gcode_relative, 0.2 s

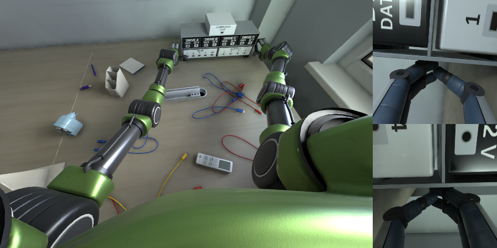R 848 -652 828, 100 1 0, 0 7 100, 0, tips 0 -5 141, 12 0 144, -12 -1 145. L 917 -130 828, 94 -35 0, 0 1 -100, 0, tips 0 6 144, 12 -3 147, -12 -3 146. Base. Head -12 62. Camera 98 -16 1306, 46 -10 -88, -21 -98 0

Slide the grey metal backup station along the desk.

T1 G91 G1 X0.3 Y5.2 Z0.9
T1 M100 (thumb) 0.0 -11.2 4.5
T1 M100 (index) 0.0 8.9 4.1
T1 M100 (middle) 0.0 8.9 4.0
T2 G91 G1 X1.4 Y-3.3 Z0.5 A0.0 B0.0 C0.0 S0.3
